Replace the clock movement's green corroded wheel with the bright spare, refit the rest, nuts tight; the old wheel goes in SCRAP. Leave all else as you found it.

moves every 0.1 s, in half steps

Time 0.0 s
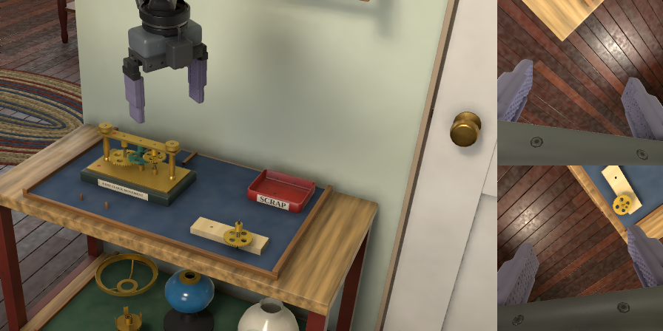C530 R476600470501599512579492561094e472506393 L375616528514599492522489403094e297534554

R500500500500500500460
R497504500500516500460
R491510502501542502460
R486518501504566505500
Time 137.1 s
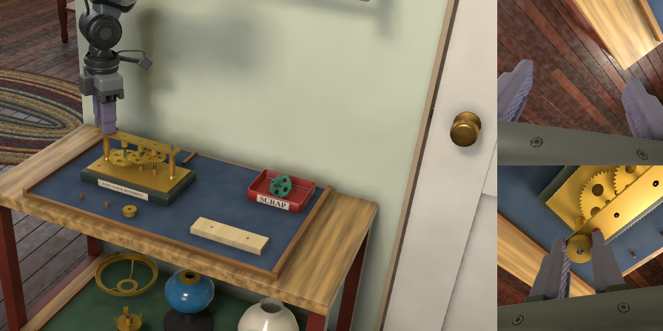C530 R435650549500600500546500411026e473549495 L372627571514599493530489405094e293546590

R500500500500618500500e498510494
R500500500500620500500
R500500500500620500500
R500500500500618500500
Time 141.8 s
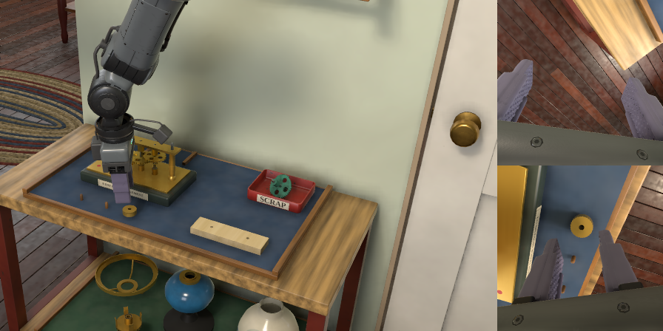C530 R452664509505600507510506401040e480540461 L372627571514599493530489405094e293546590

R510514503485478509500
hold
R500500500498500501500
hold
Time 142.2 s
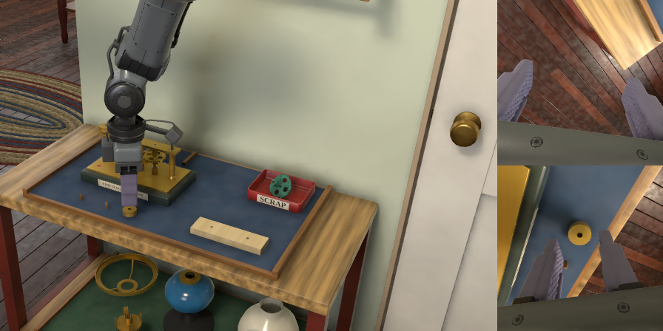C530 R453666509500600500520500402040e480542465 L372627571514599493530489405094e293546590

R500500503
hold
hold
R500520500
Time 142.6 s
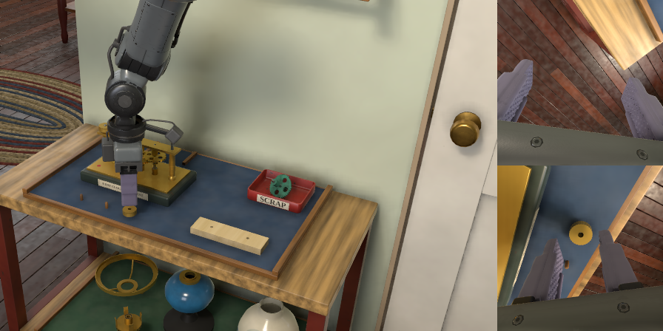C530 R453667509500600500519500402040e480542465 L372627571514599493530489405094e293546590

R500538500
R500542500
R500536500
R500520500
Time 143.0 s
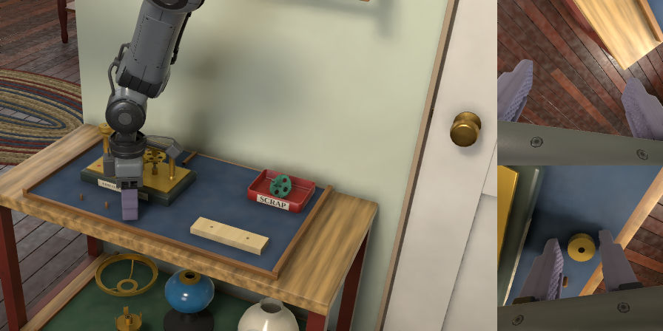C530 R453675509500600500519500402040e479547468 L372627571514599493530489405094e293546590

R500506500
hold
hold
R500500500500500500460
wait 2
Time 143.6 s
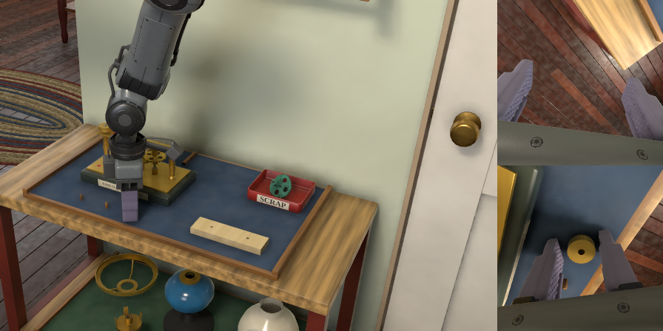C530 R453675509500600500519500402038e479547469 L372627571514599493530489405094e293546590

hold
hold
hold
R500496500
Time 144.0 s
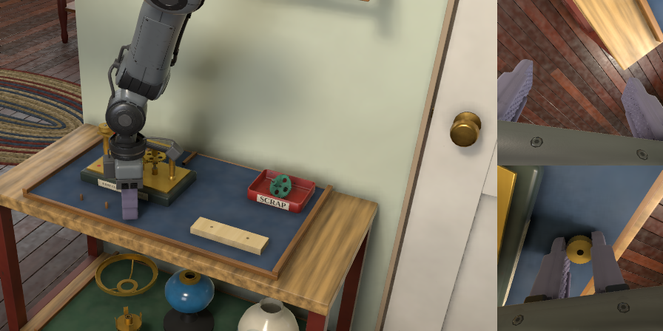C530 R453675509500600500519500402026e479547469 L372627571514599493530489405094e293546590

R501476502502496499500
R504452505504486495500
R515432516507458487500
R525422529510428477500
